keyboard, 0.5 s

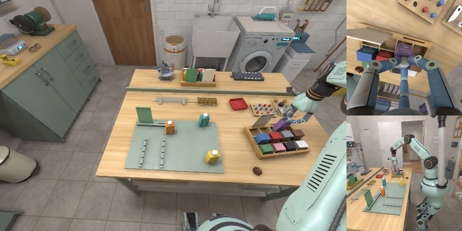R 577 539 409, 2 100 0, 99 -1 -14, 16, tips 0 -16 146, 15 8 146, -13 8 146. Base. Camera 683, 0 78 62, 100 0 0

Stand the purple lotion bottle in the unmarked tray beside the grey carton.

> f35 s1 x15
